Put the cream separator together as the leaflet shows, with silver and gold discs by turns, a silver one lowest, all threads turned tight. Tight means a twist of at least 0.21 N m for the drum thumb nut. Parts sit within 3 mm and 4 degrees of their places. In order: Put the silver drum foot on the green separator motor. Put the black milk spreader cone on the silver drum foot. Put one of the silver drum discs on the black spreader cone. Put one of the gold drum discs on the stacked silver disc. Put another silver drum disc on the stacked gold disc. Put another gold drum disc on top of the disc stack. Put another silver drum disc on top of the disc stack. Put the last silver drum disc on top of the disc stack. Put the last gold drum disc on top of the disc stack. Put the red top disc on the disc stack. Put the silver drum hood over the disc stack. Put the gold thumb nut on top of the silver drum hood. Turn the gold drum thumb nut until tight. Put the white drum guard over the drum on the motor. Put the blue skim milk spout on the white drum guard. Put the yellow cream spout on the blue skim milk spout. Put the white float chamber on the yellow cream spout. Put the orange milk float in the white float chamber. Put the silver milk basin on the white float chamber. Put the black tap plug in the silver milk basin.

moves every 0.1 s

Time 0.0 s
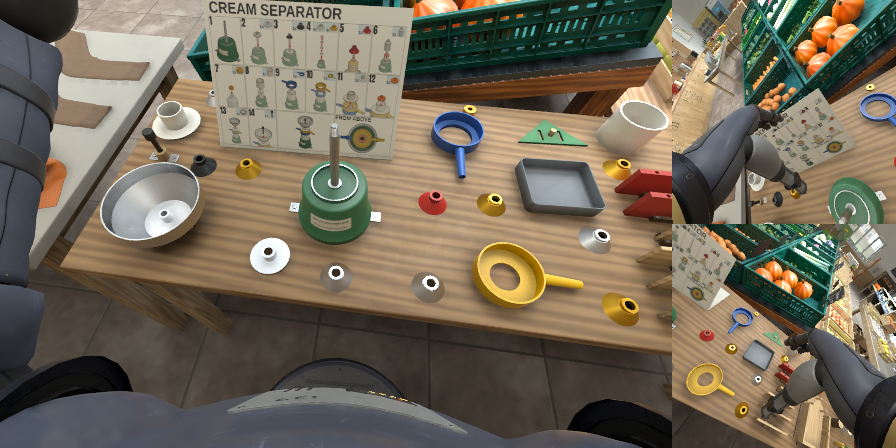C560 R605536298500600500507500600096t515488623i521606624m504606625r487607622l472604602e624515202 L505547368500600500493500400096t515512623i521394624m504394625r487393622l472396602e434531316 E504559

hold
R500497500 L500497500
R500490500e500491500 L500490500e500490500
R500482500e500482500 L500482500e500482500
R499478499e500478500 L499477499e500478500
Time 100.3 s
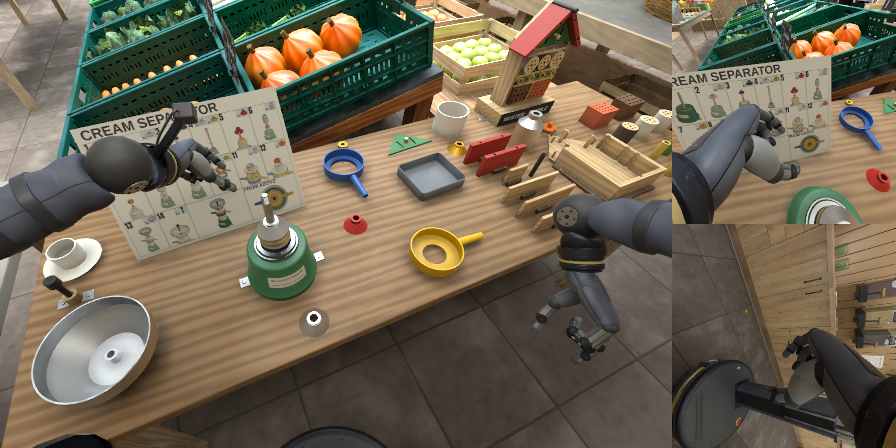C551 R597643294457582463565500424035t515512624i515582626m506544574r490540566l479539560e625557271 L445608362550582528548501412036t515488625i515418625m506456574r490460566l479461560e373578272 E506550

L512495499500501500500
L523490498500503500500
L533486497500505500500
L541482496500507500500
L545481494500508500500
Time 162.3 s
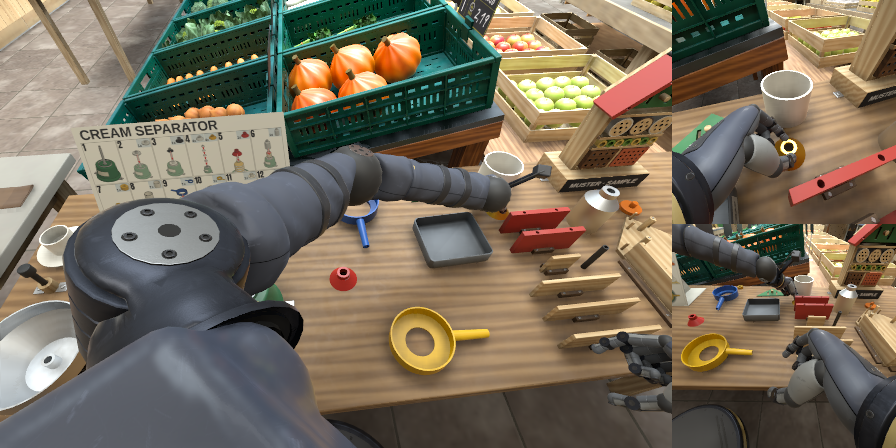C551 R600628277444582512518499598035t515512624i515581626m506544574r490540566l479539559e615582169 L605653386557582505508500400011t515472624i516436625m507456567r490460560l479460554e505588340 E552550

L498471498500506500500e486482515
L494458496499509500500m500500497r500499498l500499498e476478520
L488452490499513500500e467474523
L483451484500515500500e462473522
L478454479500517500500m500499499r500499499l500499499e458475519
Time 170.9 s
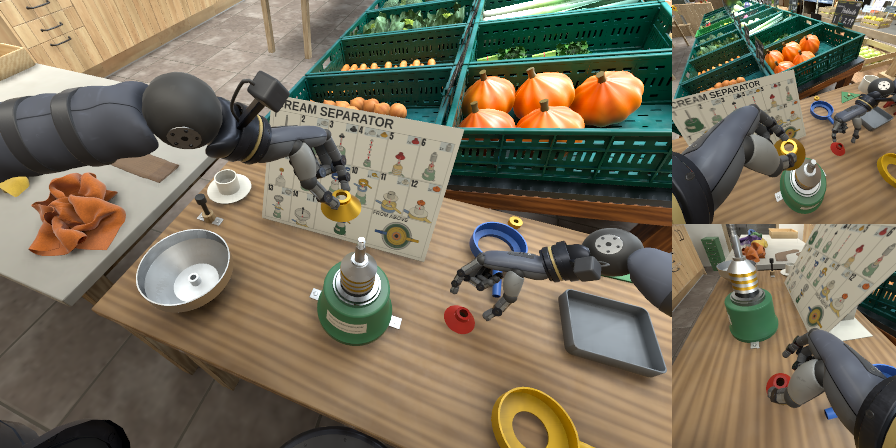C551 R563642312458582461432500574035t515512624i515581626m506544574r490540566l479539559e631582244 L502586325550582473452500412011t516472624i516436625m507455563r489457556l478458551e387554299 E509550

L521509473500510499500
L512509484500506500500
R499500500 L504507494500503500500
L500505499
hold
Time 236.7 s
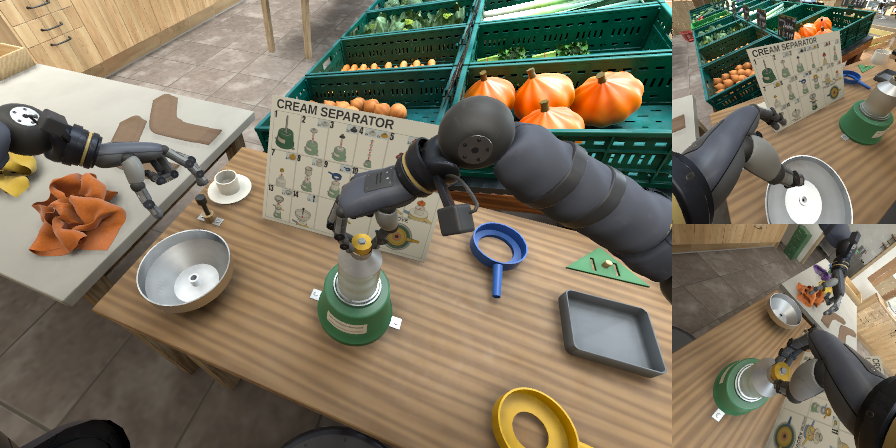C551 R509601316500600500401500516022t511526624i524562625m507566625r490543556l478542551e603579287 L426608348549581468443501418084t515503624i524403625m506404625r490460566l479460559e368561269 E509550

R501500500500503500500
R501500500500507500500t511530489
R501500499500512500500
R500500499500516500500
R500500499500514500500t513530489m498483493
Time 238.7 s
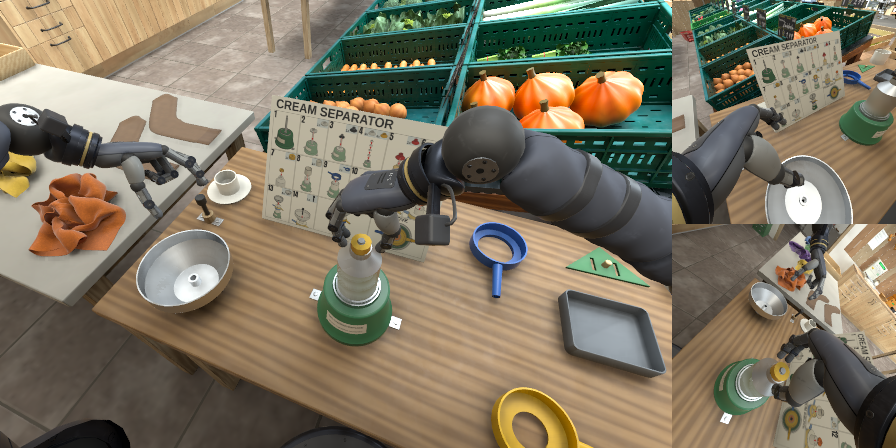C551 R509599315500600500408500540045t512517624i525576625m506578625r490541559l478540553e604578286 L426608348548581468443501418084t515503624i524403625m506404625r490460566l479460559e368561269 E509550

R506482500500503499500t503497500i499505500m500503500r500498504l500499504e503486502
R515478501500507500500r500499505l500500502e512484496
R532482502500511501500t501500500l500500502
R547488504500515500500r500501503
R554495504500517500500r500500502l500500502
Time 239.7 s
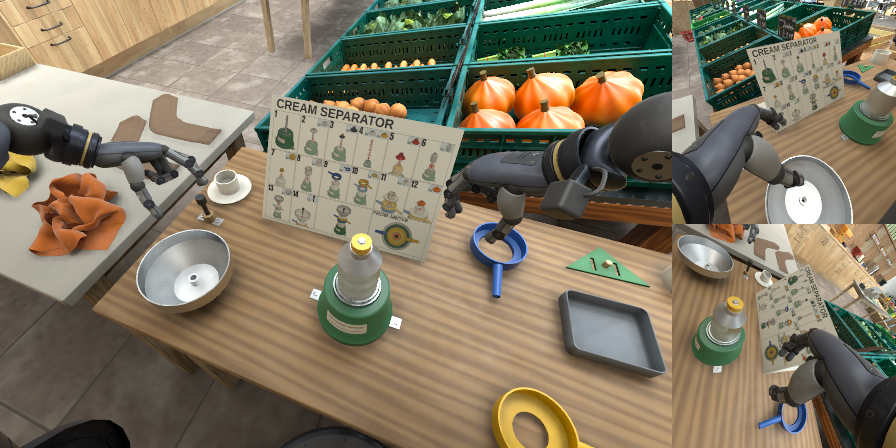C551 R552593319500600500442500581048t514515624i524578625m506579626r490540566l479539559e628571260 L426608348549581467443501418084t515503624i524403625m506404625r490460566l479460559e368561269 E509550

R548508504500519500500
R548508504500518499500
R548509504500518499500
R549511504500518500500
R551511504500518500500
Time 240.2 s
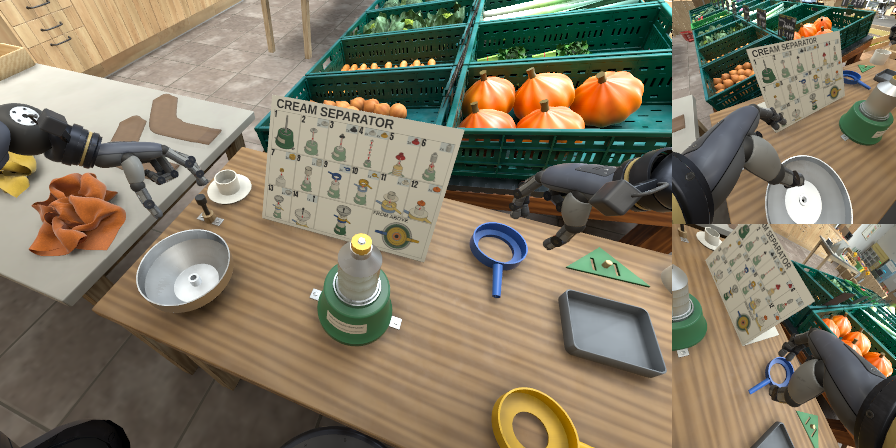C551 R578598322500600500473500596048t514515624i524578625m506579626r490540566l479539559e636568240 L426608348549581467443501418084t515503624i524403625m506404625r490460566l479460559e368561269 E509550

R552511503500518499500
R549511503500516499500
R543511503500513500500
R531508502500509500500
R519505501
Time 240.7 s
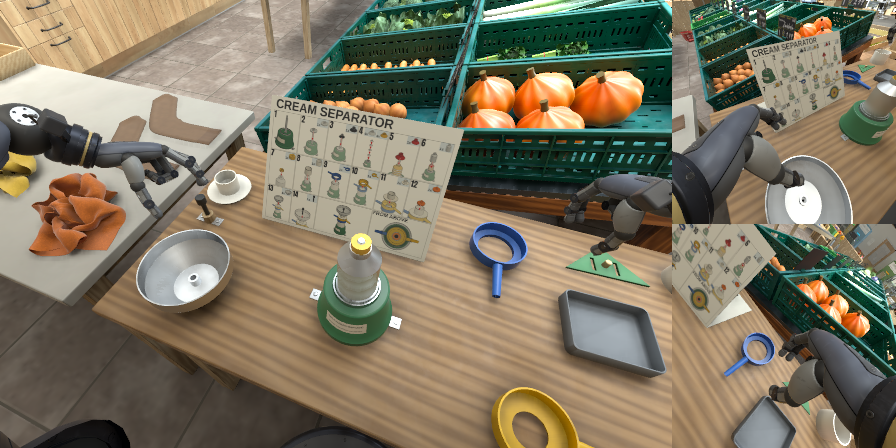C551 R600603323500600500496500600048t514515624i524578625m506579626r490540566l479539559e638564228 L426608348548581468443501418084t515503624i524403625m506404625r490460566l479460559e368561269 E509550

R508502501500502499500
R502501500
R500500500500500500500
hold
hold
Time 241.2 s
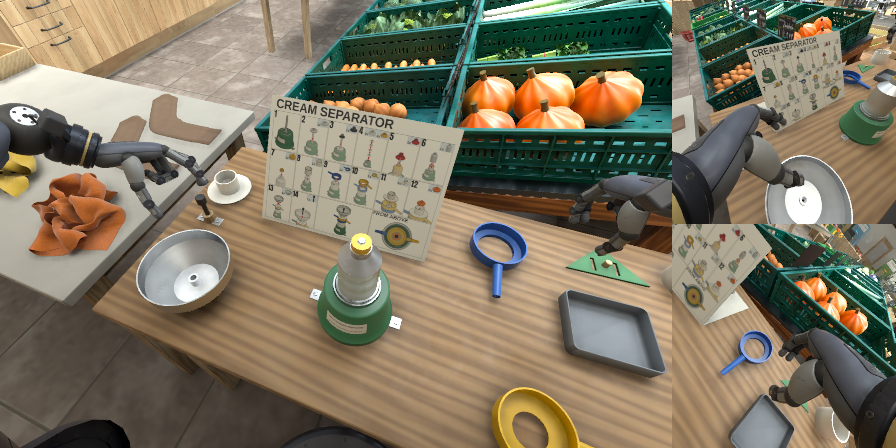C551 R601604323500600499497501600048t514515624i524578625m506579626r490540566l479539559e638563227 L426608348548581468443501418084t515503624i524403625m506404625r490460566l479460559e368561269 E509550

hold
hold
R499500500
hold
R499500499
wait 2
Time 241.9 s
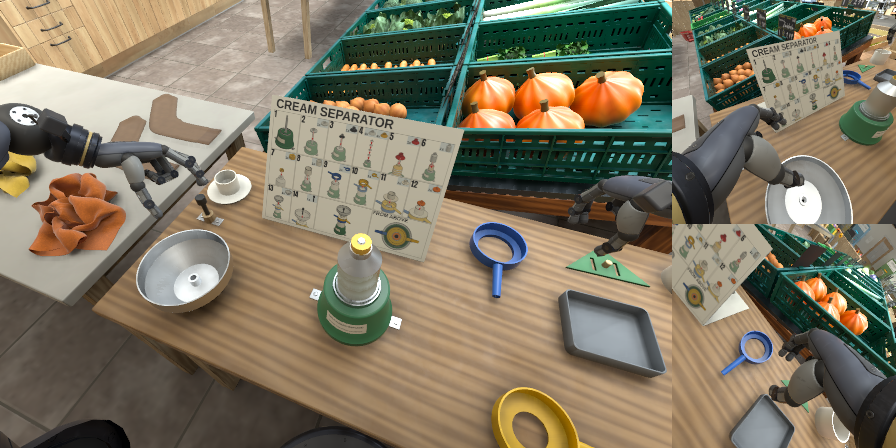C551 R601604323500600499497501600048t514515624i524578625m506579626r490540566l479539559e638563227 L426608348548581468443501418084t515503624i524403625m506404625r490460566l479460559e368561269 E509550

hold
Rt500499500i500503500
Rt500487501i500516498m500509499r499501505l500500502
Rt501468496i499532493m499525496r498508526l500500515
Rt499459488i498539487m498541488r496544547l496520540
Rt498464483i497533485m498539485r497578536l492561538
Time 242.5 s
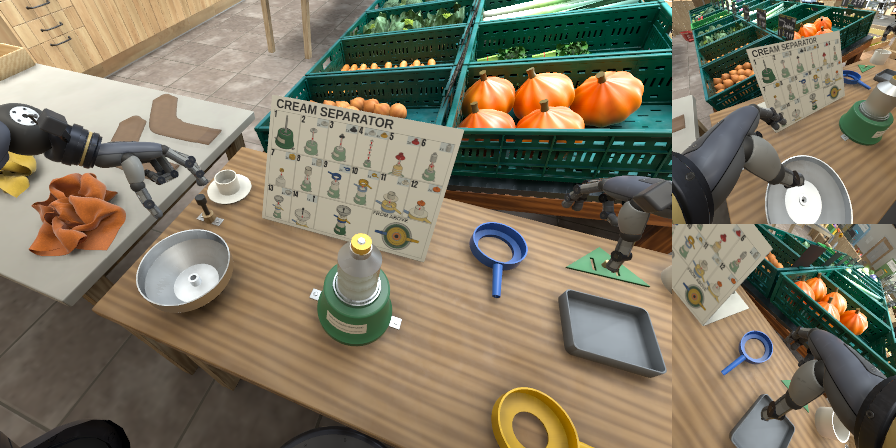C551 R601604323500600499497501600096t514479618i522615616m505612618r489563608l477547591e638563227 L426608348548581468443501418084t515503624i524403625m506404625r490460566l479460559e368561269 E509550

Rt500478485i498520488m498523489r499579510l490581510
Rt502491492m499512492r500543493l494564483
Rt502497496r501517492l499526484
Ri500501499m500503498r500508495l500508491
R503500501t500506506i500492507m500491508r500494506l502496505
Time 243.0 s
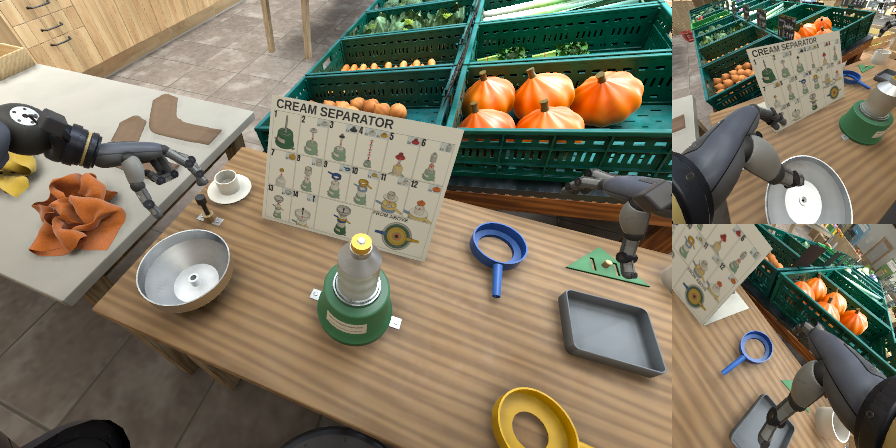C551 R601604323500600499497501600096t515464606i521629607m504630608r487629606l470622587e638563227 L426608348548581468443501418084t515503624i524403625m506404625r490460566l479460559e368561269 E509550

R508501501t500512510i500489510m500488510r500490509l502495505
R517504502i500489509m500489509r500492506l502495505
R529507504t500504503i500499500m500500499r500497502l501497503
R540509506500503500500t500508504i500496501m500499500r500498501l500497503
R547511507500508500500t500498498i500498501m500498501l500498502
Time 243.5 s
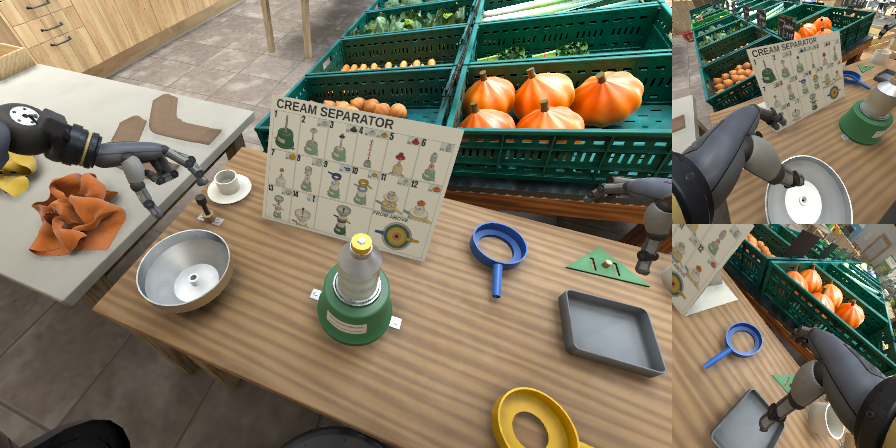C551 R616607325500600499500501600096t515478617i521618616m504620616r488618614l472615594e638562225 L426608348549581468443501418084t515503624i524403625m506404625r490460566l479460559e368561269 E509550

R550512506501512500500t500498499m500497503
R551512506501514500500t500499500
R551511505500515500500t500508504i500496502m500498501
R550511505500516499500t500501500i501500500m500500501e500501504
R551511505500517499500t500499499i500501500m500501500e500500506
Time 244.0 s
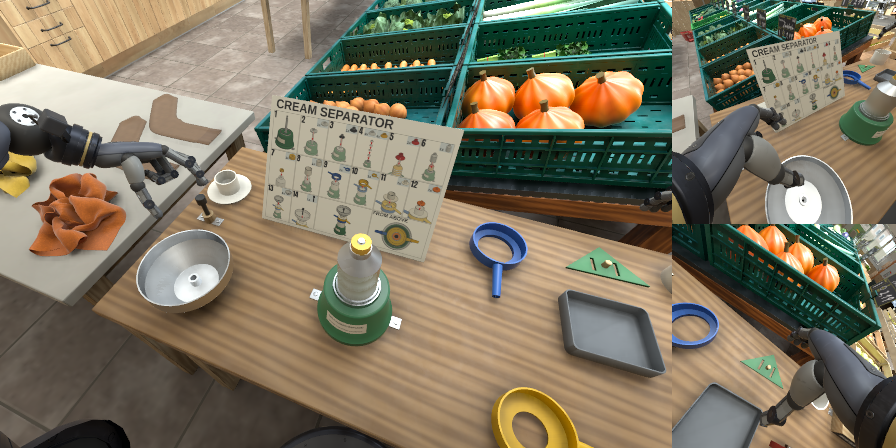C551 R643614328500600499527501596096t515479618i521615618m504617619r488618615l472615595e638563225 L426608348548581468443501418084t515503624i524403625m506404625r490460566l479460559e368561269 E509550

R551511504501517499500m500501500e499505507
R551511503501517499500i500501500e499508510
R551512502500517500500e498509512
R551511503500517500500e498507518
R550512502500516499500e497509519
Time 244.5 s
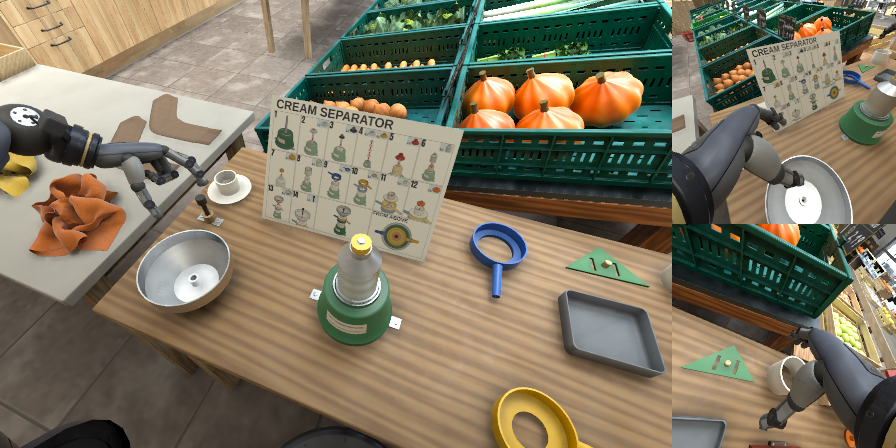C551 R671620330499600500556501583096t515477616i521617618m504618619r488618615l472615595e637566231 L426608348548581468443501418084t515503624i524403625m506404625r490460566l479460559e368561269 E509550

R549513502500515499500e495511521
R549515501500514499500
R543516502500512499500
R531517501500509499500
R518516501500506499500
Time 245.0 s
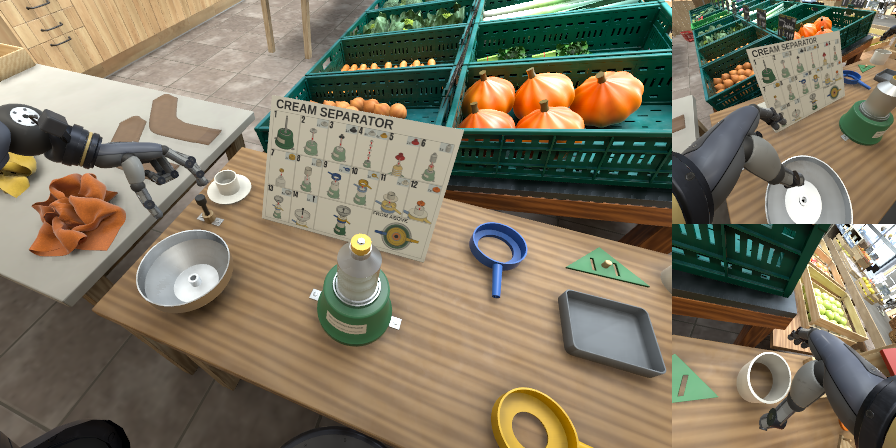C551 R692628331499600500573501569096t515477616i521617618m504618619r488618615l472615595e634572244 L426608348548581468443501418084t515503624i524403625m506404625r490460566l479460559e368561269 E509550

R508513500
R501508500
R499504500
hold
hold
hold
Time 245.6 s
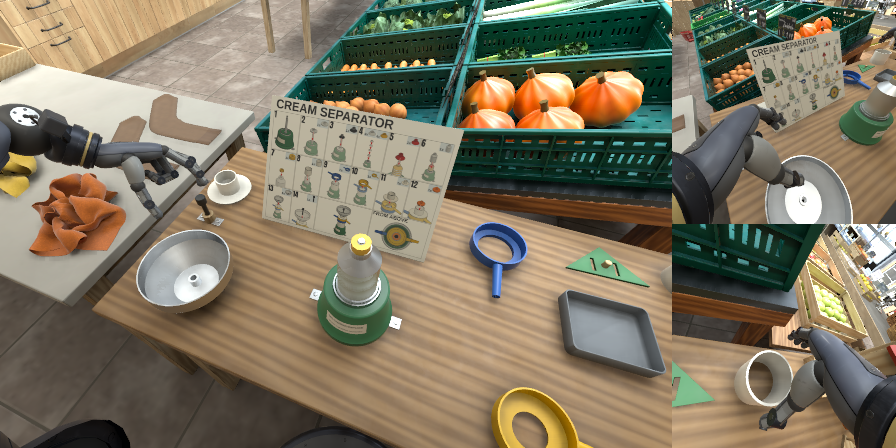C551 R693632331500600500573500568096t515477616i521617618m504618619r488618615l472615595e633574247 L426608348548581468443501418084t515503624i524403625m506404625r490460566l479460559e368561269 E509550

R500504500t500505503i500494504m500494504r500496503l500495504
R500510499
R499519500i500493504m500494503r500496503l500495504
R500524500i500492504m500493503r500495503l500496503
R500521500i500493503m500494502r500495503l500493504
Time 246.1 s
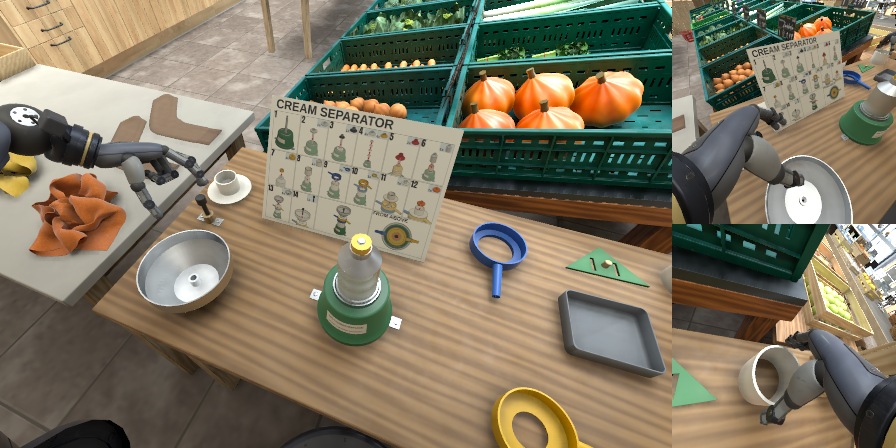C551 R693640331500600500573500568096t515482620i521608623m504609624r488611619l472608600e632577248 L426608348548581468443501418084t515503624i524403625m506404625r490460566l479460559e368561269 E509550

R500513500t500501501i500494503m500495502r500494503l500493504
R500506499t500496498i500496501m500495501r500495502l500496502
Rr500495501l501500500
Ri500501500m500495500r500495500l500501500
R500501500500500500500m500495500r500495500l500501500
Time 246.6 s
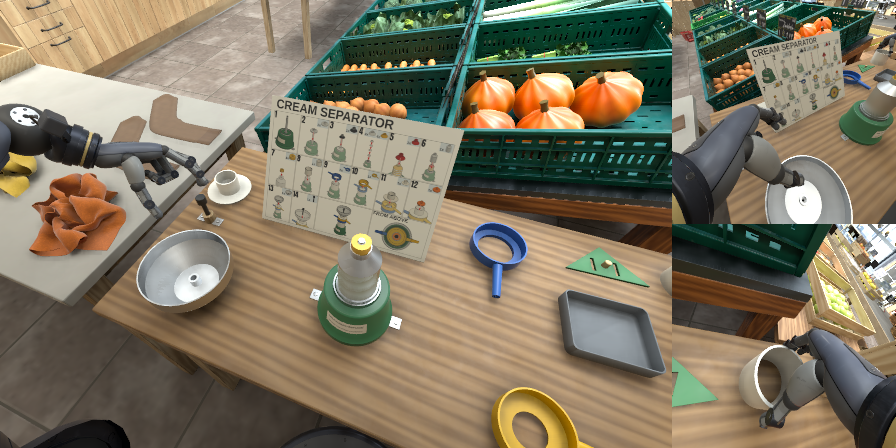C551 R693642331500600500573500568096t515478618i521601626m504601625r488603622l472604603e631578249 L426608348549581468443501418084t515503624i524403625m506404625r490460566l479460559e368561269 E509550

Rm500495500r500495500l500499501
Rm500495500r500495500l500498501
Rm500495500r500495500l500497502
Rm500495500r500495500
Rm500495500r500495500l500501500
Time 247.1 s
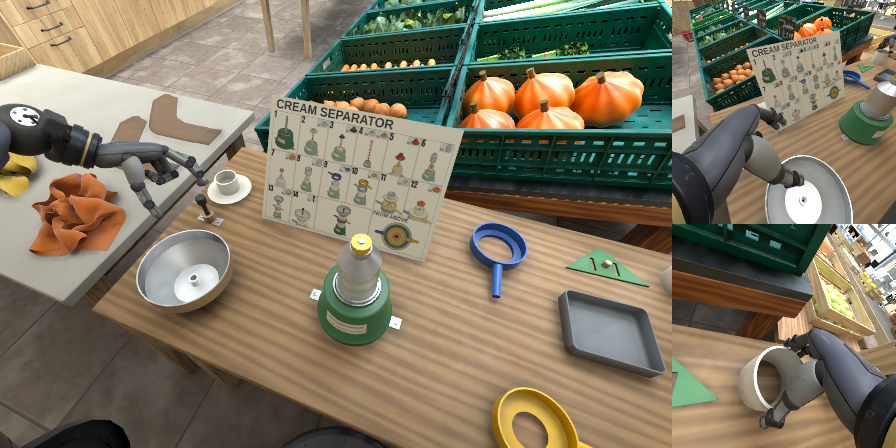C551 R693642331500600500573500568096t515478618i521603625m504594625r488595621l472600604e631579249 L426608348548581468443501418084t515503624i524403625m506404625r490460566l479460559e368561269 E509550

Rm500495500r500495500l500498501
Rm500495500r500495500l501496502
Rm500495500r500495500l500495502
Rt500504501i500499500m500499500r499501500l500496502
Rt500513504i500495501m500498499
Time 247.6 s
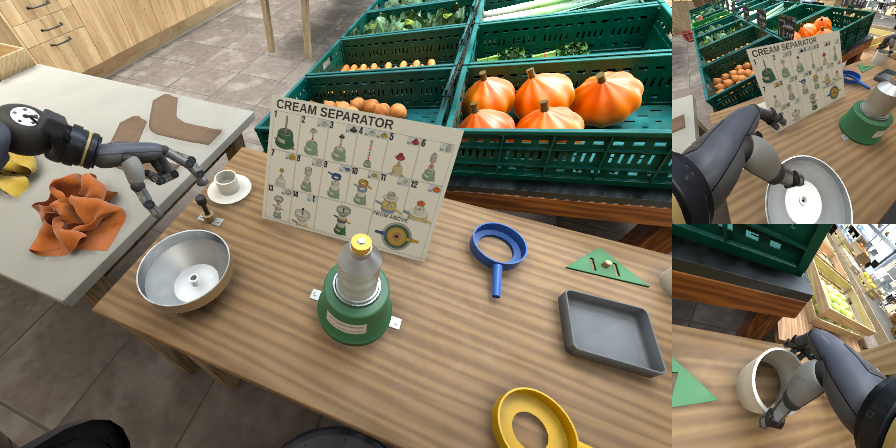C551 R693642331500600500573500568096t516479618i521600626m504590625r488590622l472595607e631579249 L426608348548581468443501418084t515503624i524403625m506404625r490460566l479460559e368561269 E509550

Rt500520506i500491502m500496500
Rt499518505i500494502m500492500r500501500
Ri500493501m500487499l500499501
Rt498512502m500485498
R500501500t497511501m501483498r501496500
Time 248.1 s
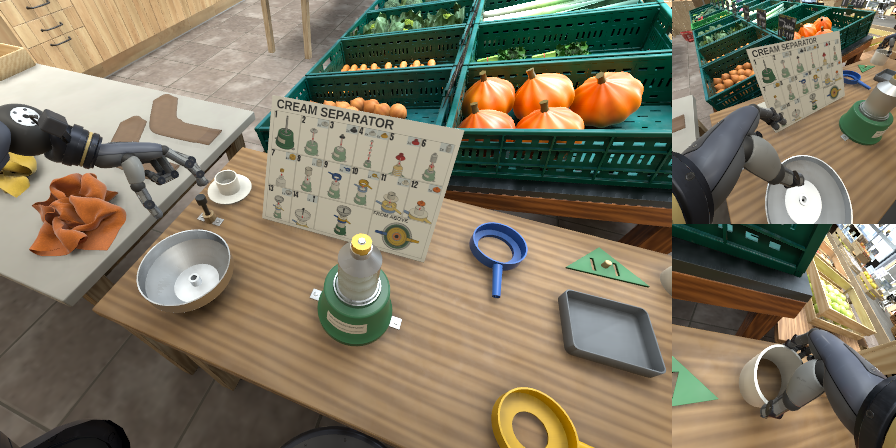C551 R693642331500600500573500568093t517488622i521596627m504595625r487592621l472593608e631578249 L426608348549581468443501418084t515503624i524403625m506404625r490460566l479460559e368561270 E509550

R500495501
R499487500
R492473499501497500500
R482461498501494500500
R470459497500491500500
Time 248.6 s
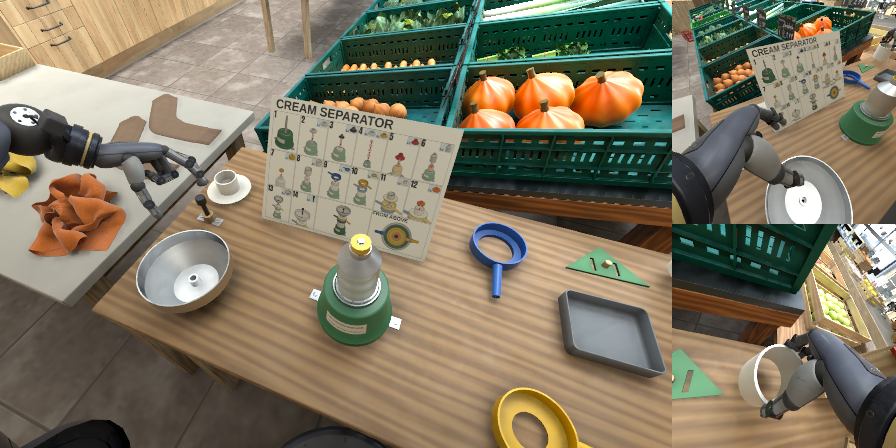C551 R688629330500600500569499572093t517488622i521596627m504595625r488592621l472593608e634574243 L426608348548581467443501418084t515503624i524403625m506404625r490460566l479460559e368561269 E509550

R461462497500489500500t496510501i499493502
R454468497500488500500e508480471
R451471497500488500500t495509501e506481475
R449475496500487501500
R448477496500486501500
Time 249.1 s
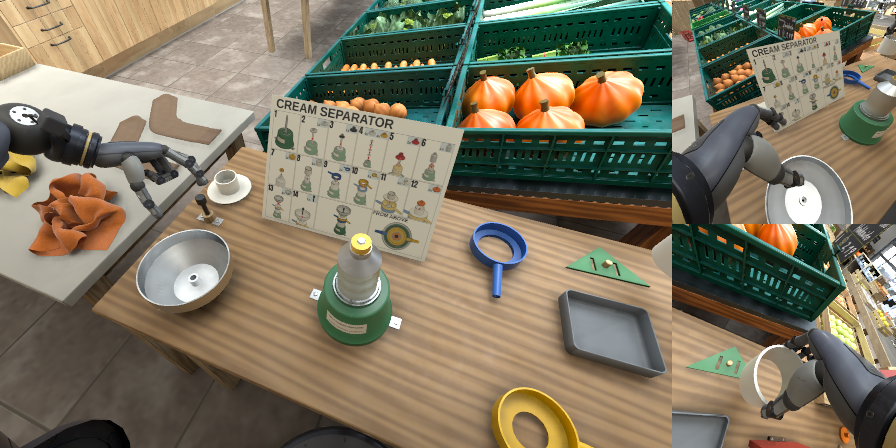C551 R663613328501600501551499586093t516487622i521597627m504595625r488592621l472593608e638564228 L426608348548581467443501418084t515503624i524403625m506404625r490460566l479460559e368561269 E509550

R447480496500486501500
R446481496500485501500
R446482496500485501500t496508501i500491502m501483499
R445482497500485501500
R445483497499484501500
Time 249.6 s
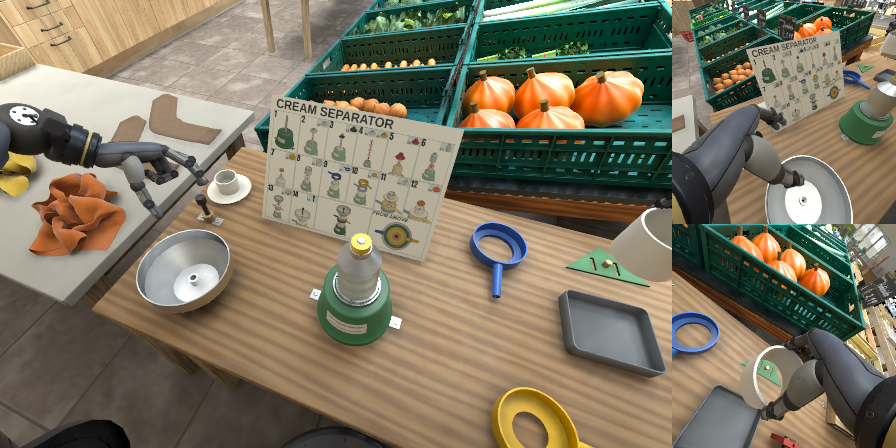C551 R634604326501600501526499597094t515486622i522596627m504594626r488591621l472593608e638560222 L426608348548581467443501418084t515503624i524403625m506404625r490460566l479460559e368561269 E509550

R445484497499484501500
R445485496500484500500t497510501i499493501r500499501
R446485496500484500500
R446485496500485501500
R445486496500485501500
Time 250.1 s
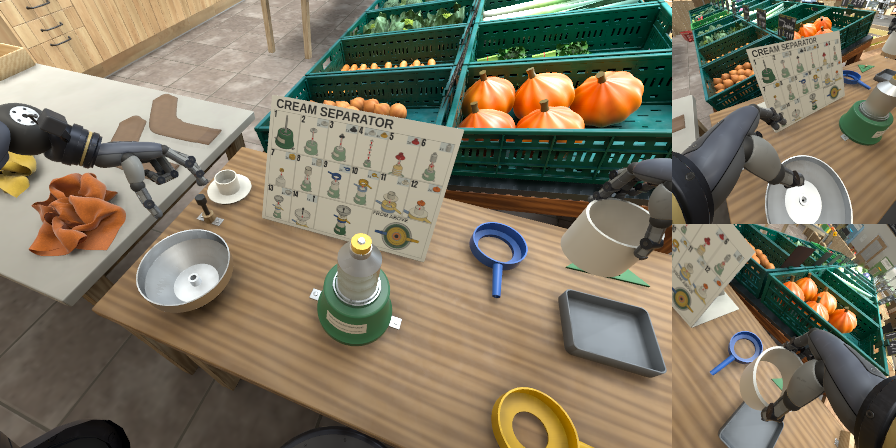C551 R604596324500600501497499600094t515485621i522596627m504593626r488590622l472593608e638562226 L426608348548581467443501418084t515503624i524403625m506404625r490460566l479460559e368561269 E509550

R445486496500485501500t499510502i498493501m500486499r500498500e498504521
R446486496500485500500e496504527
R446486496500486500500e494506532
R445486496499486501500e493507535
R445485496500486501500
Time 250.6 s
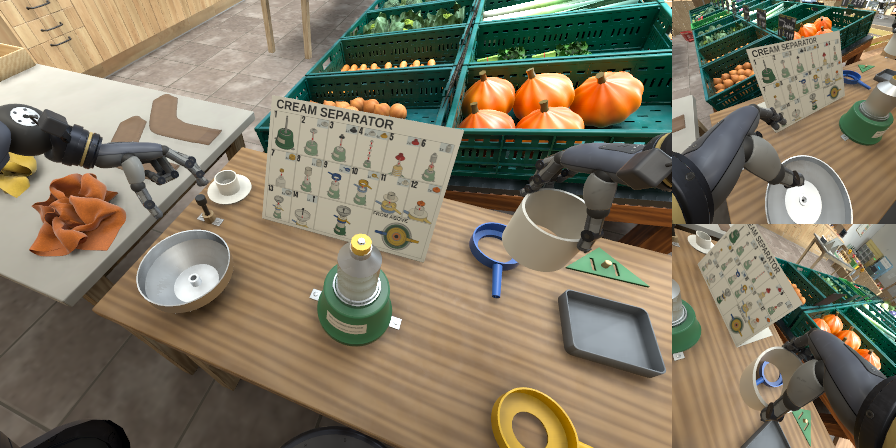C551 R575589321500600500470500595094t515484621i521595627m504592626r487590622l472593608e636565241 L426609348548581468443501418084t515503624i524403625m506404625r490460566l479460559e368561269 E509550

R446486496500487500500
R446486496500487500500
R445486496500488500500
R445487495500489500500
R445487495500490501500
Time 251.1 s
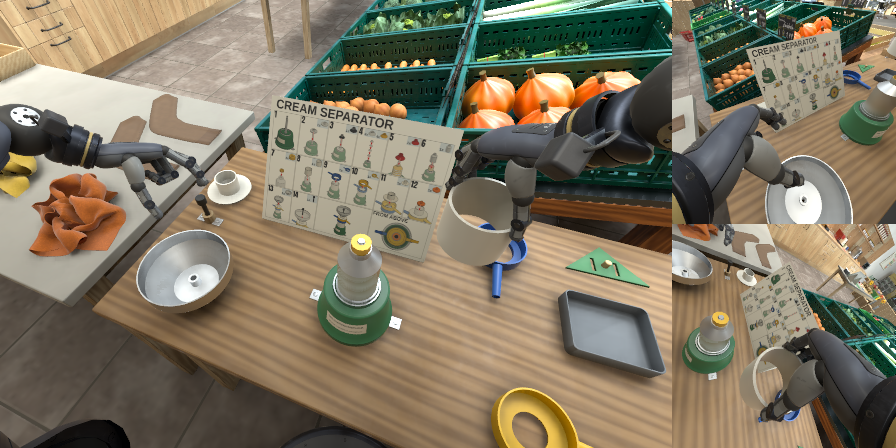C551 R545582319500600501450500586094t515484621i521595627m504592626r487590622l472593608e626567265 L426609348548581467443501418084t515503624i524403625m506404625r490460566l479460559e368561269 E509550

R445487495500493501500e468490545
R445488496
R445489496500499500500
R446491495
R454495496
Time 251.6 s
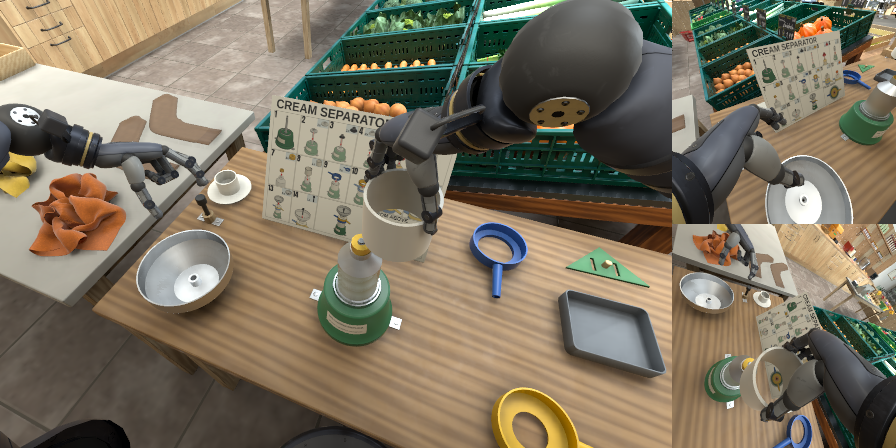C551 R516576316500600500445500584094t515484621i521595627m504592626r487590622l472593608e606561289 L426609348548581467443501418084t515503624i524403625m506404625r490460566l479460559e368561269 E509550

R464500497
R480504498
R494505499
hold
hold
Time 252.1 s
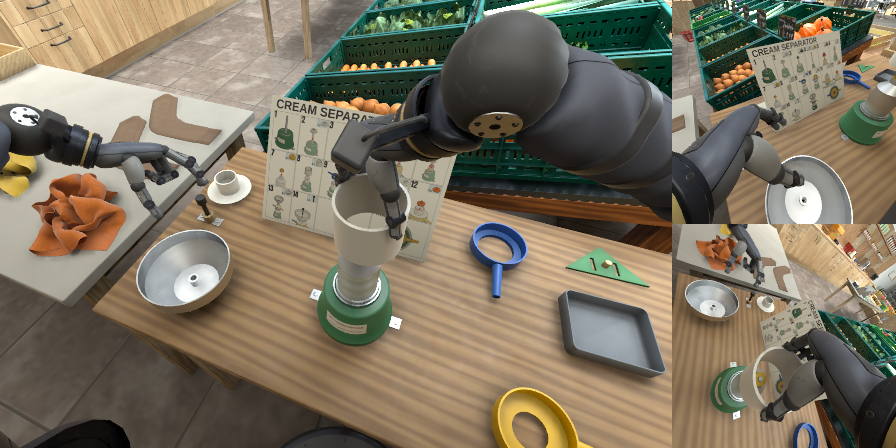C551 R508578316500600500446500584094t515484621i521595627m504592626r487590622l472593608e597560294 L426608348548581468443501418084t515503624i524403625m506404625r490460566l479460559e368561269 E509550

hold
hold
R499501501499500501500
R499503502498500502500
R498509504498500502500
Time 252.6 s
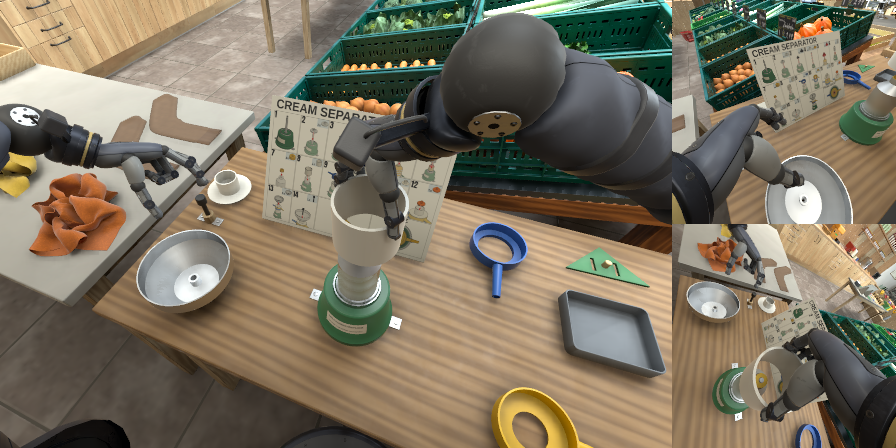C551 R508579317498600499446500584094t515484621i521595627m504592626r487590622l472593608e597561294 L426608348548581468443501418084t515503624i524403625m506404625r490460566l479460559e368561269 E509550

R498515504498500502500t498512502m502487499r499500500
R498520503
R499525501
R500526499t499511502i499493501r501498499
R500526499
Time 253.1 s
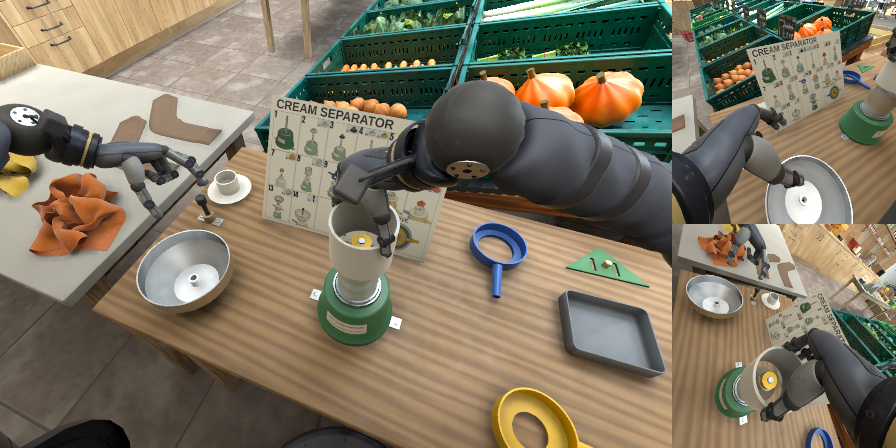C551 R507591317497600497446501584094t516484621i521595627m504593626r487589622l472593608e598569292 L426608348548581467443501418084t515503624i524403625m506404625r490460566l479460559e368561269 E509550

R500526500r501500500
R500527500r500502500
R501527500
R501526499r501500500
R500526499e504512494
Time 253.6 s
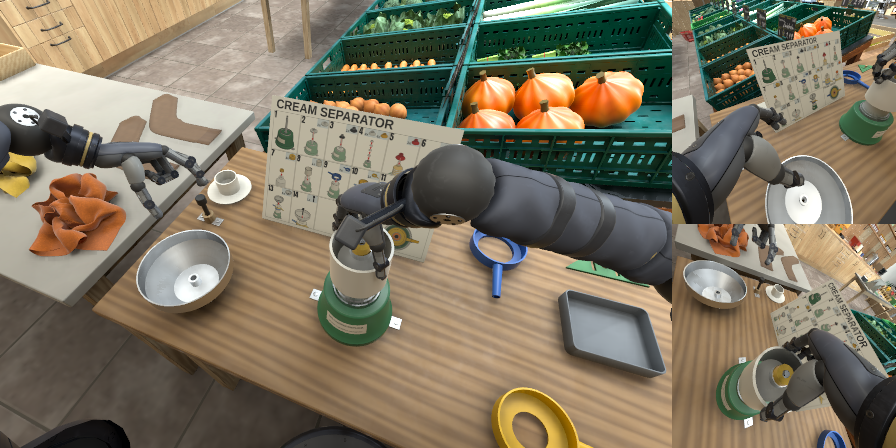C551 R507606317497600497445501584094t516484621i521595627m504593626r488591622l472593608e600578289 L426608348548581468443501418084t515503624i524403625m506404625r490460566l479460559e368561269 E509550

R500526500
R500524500
R500520500
R500514500
R501509500
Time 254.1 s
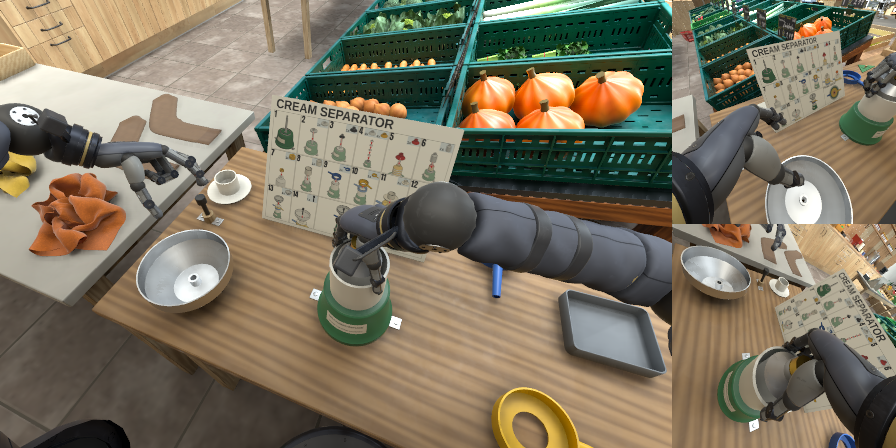C551 R507616318497600497446501584094t516484621i521595627m504593626r488590622l472593608e601584286 L426608348548581467443501418084t515503624i524403625m506404625r490460566l479460559e368561269 E509550

hold
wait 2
Rt499506501i499496501m501494500
R500499500t500501500i500501500m500499500
Rt500498499i500502500m500501500r500502500l500502500
R500498500t499497498i500503499m500502500r500503500l500503499
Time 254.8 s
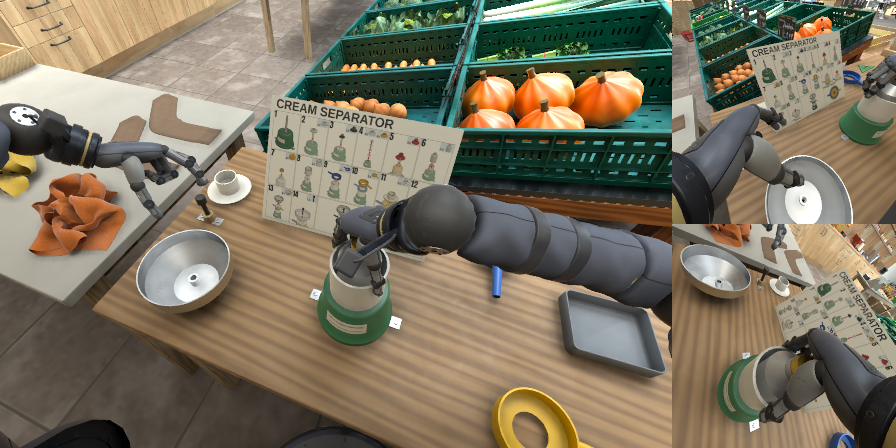C551 R507617318497600497446501584096t517482620i521596627m504594626r488591622l472594607e601584286 L426608348548581468443501418084t515503624i524403625m506404625r490460566l479460559e368561269 E509550

R500495500t499496498i500504499m500503500r500505500l500504498
R501490500t499495497i500514495m500512500r500512500l500508496
R507487501t500489493i500523488m500525490r500524493l500518489
R517488503500499500500t498485489i500525485m500525487r500530485l498527480
R533493505500497500500t499489491r500522487
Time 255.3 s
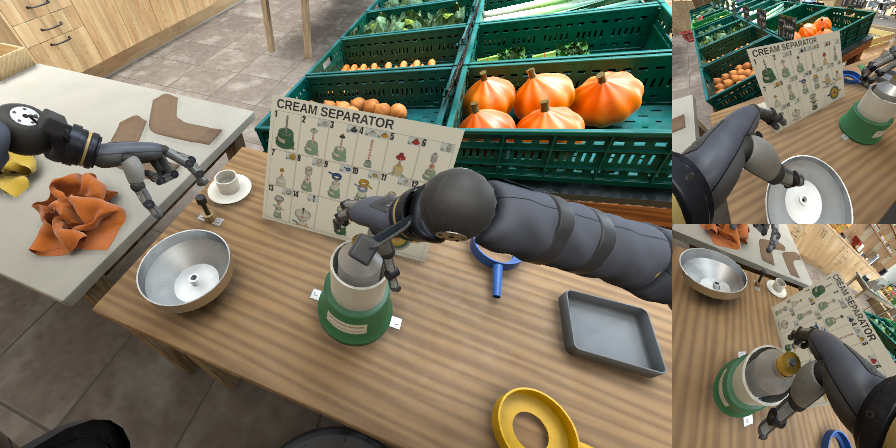C551 R512611319497600497445500583096t515467611i521621615m504620616r488621612l471616593e604581285 L427608348549581467443501418084t515503624i524403625m506404625r490460566l479460559e368561269 E509550

R546498508500496500500t500497496i500510493m500510493
R552503510500496500500i500504497m500505496
R552506510500495499500e535490463
R551508511501495499500m500501499e530489464
R550509513501495499500
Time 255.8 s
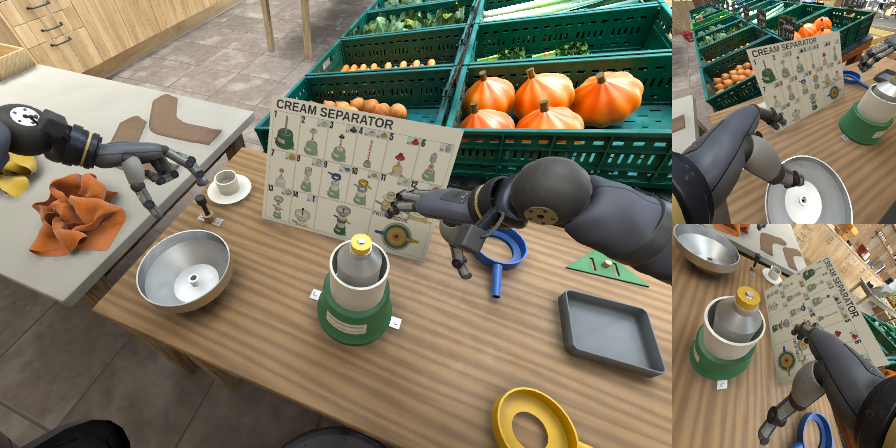C551 R539614324498600498437500578096t515467609i521627610m504627611r488627608l470622588e623577267 L426608348549581468443501418084t515503624i524403625m506404625r490460566l479460559e368561269 E509550

R550511514500495500500
R550512514500494500500
R549513515501494499500
R547513517501495499500
R545515520501495499500
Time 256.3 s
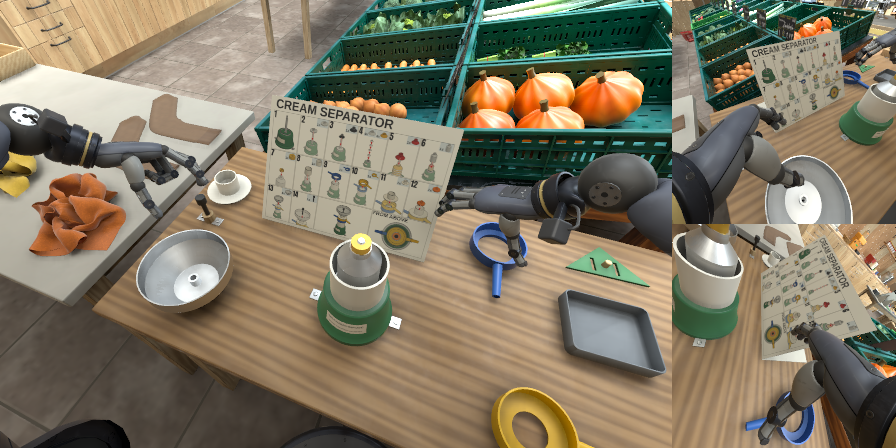C551 R566621333498600498430500571096t515467609i521627610m504627611r488627608l470622588e630575254 L426608348548581468443501418084t515503624i524403625m506404625r490460566l479460559e368561269 E509550

R544516522501494499500
R543518524501495499500
R541520526500495499500
R538523528500495499500
R533526528501495499500
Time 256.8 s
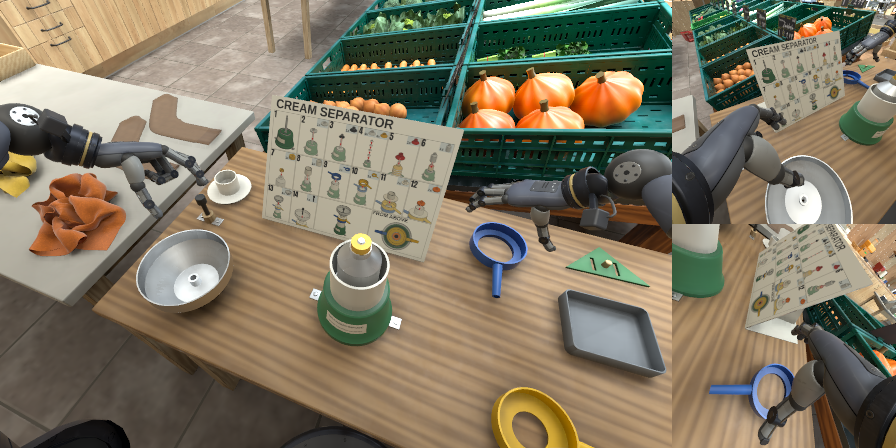C551 R587631347499600499423500564096t515467609i521627610m504627611r488627608l470622588e628578257 L426608348548581468443501418084t515503624i524403625m506404625r490460566l479460559e368561269 E509550

R525529524501496499500e487510519
R518528518501497499500
R510521510
R503515503
R500507500
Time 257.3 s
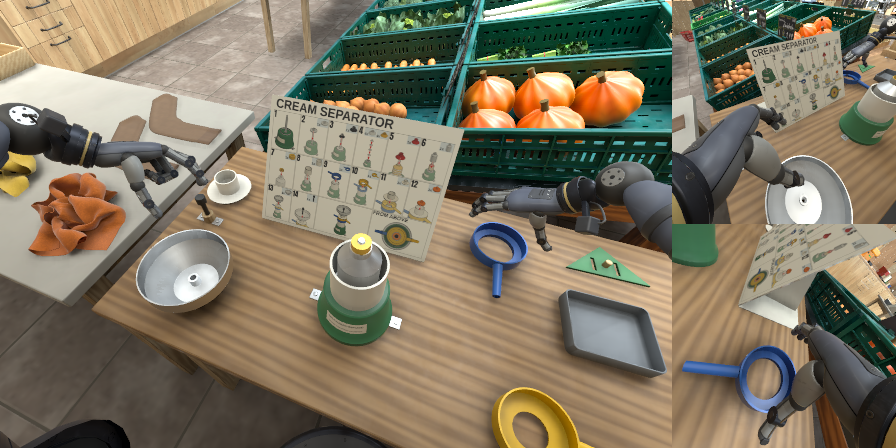C551 R594643354500600500421500561096t515467609i521627610m504627611r488627608l470622588e622583264 L426608348548581468443501418084t515503624i524403625m506404625r490460566l479460559e368561269 E509550

hold
hold
hold
R500505500t500504504i500494505m500495504r500495504l501495505
R501512500
R501521499t500504504i500493505m500495504r500495504l501495505
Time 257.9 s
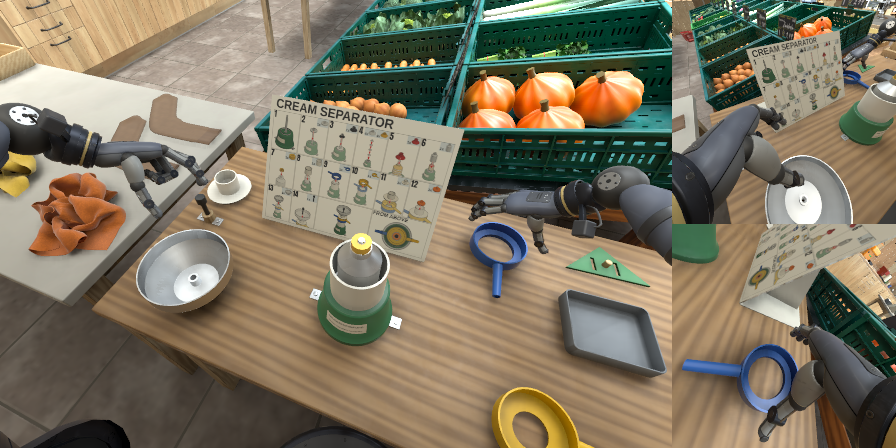C551 R594646353500600500421500562096t515469612i521623614m504623614r488624611l472616593e622584264 L426608348548581468443501418084t515503624i524403625m506404625r490460566l479460559e368561269 E509550

R500526500t500503502i500493505m500495504r500495504l500495505
R499523500i500494504m500495504r500495504l500495504
R500515500t500502501i500494504m500495504r500495504l500495504
R500507500t500503502i500494504m500495504r499494504l500496503
Rt500504503i500494503m500495503r499494504l500496503
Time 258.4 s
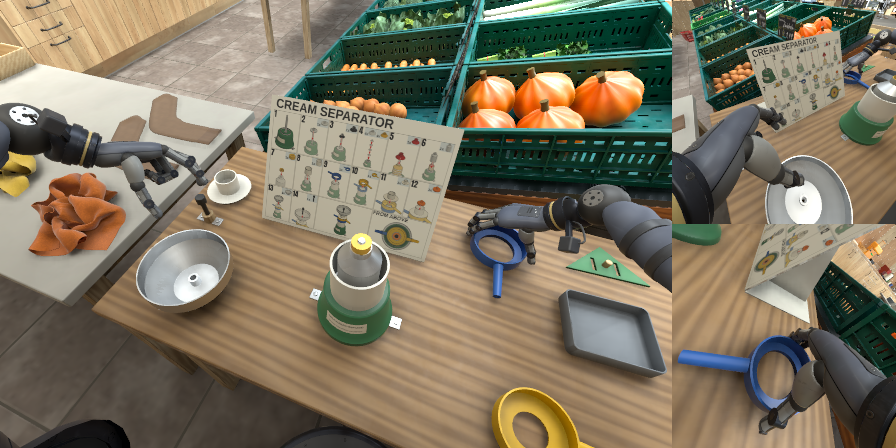C551 R594655353500600500421500562096t515474615i521614620m504616620r488616617l472609599e619589265 L426608348548581468443501418084t515503624i524403625m506404625r490460566l479460559e368561269 E509550

Rt500504503i500499500m500494503r500494503l500493505
Rt500499499m500494503r500494503
Ri500501499m500495503r500494503
Rm500498501r500495502
Rt499511505i500496502r500498501l500502499
